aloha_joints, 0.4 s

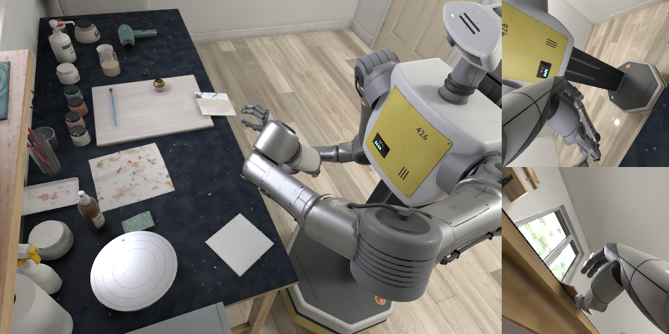R joints -23 -2 25 89 12 57 -3, 331 -566 -7, 80 -59 -1, 1 0 100, 45, tips 14 21 134, 25 81 135, 7 82 135, -11 82 131. L joints 103 36 -101 104 -33 64 36, 376 -66 229, -4 -44 -90, 95 -28 9, 73, tips 9 10 133, 16 -111 135, 6 -47 80, -11 -43 72. Torso joints 671. Camera 744 410 927, -28 -58 -76, -94 34 9
[1.799, 0.634, -1.756, 1.820, -0.581, 1.123, 0.632, 0.70, 0.009, 0.010, 0.133, 0.016, -0.111, 0.135, 0.006, -0.047, 0.080, -0.011, -0.043, 0.072, -0.396, -0.035, 0.433, 1.561, 0.202, 0.999, -0.055, 0.43, 0.014, 0.021, 0.134, 0.025, 0.081, 0.135, 0.007, 0.082, 0.135, -0.011, 0.082, 0.131, 0.671]

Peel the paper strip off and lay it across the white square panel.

[1.550, 0.584, -1.685, 1.587, -0.031, 1.072, 0.750, 0.70, 0.009, 0.010, 0.133, 0.016, -0.112, 0.134, 0.006, -0.047, 0.080, -0.011, -0.043, 0.072, -0.395, -0.034, 0.433, 1.555, 0.203, 1.005, -0.055, 0.43, 0.013, 0.020, 0.134, 0.025, 0.081, 0.135, 0.007, 0.081, 0.135, -0.011, 0.082, 0.131, 0.672]
